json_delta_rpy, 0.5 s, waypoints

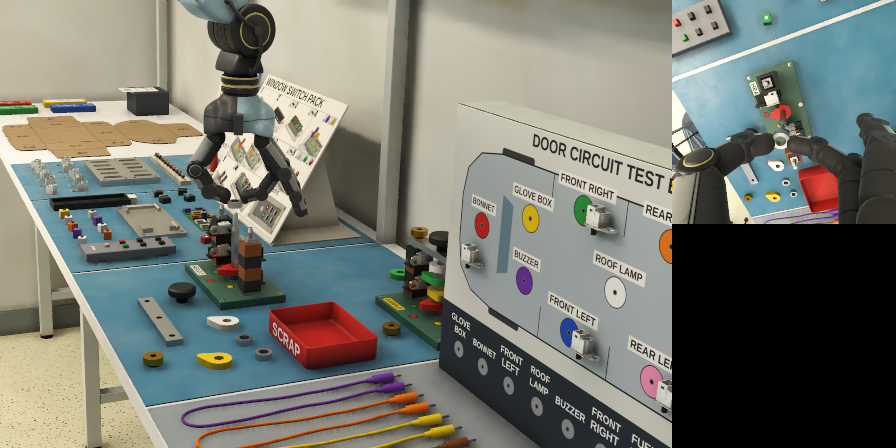R 658 94 149, -1 1 -100, 88 -47 -1, 14, tips 0 -23 159, 30 102 173, 0 14 160, -30 102 173. Base. Camera -37 -1268 564, 52 80 -28, 84 -54 4

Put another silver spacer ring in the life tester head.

{"arm": {"position": {"x": 1.1, "y": 0.7, "z": -16.9}, "rotation": {"roll": 0.7, "pitch": 1.0, "yaw": 0.3}, "grip": 0.00, "thumb": {"thumb_x": 0.0, "thumb_y": 16.0, "thumb_z": -9.0}, "index": {"index_x": 0.0, "index_y": -5.9, "index_z": 2.6}, "middle": {"middle_x": 0.0, "middle_y": -24.0, "middle_z": -15.0}, "ring": {"ring_x": 0.0, "ring_y": -6.2, "ring_z": 2.3}}}
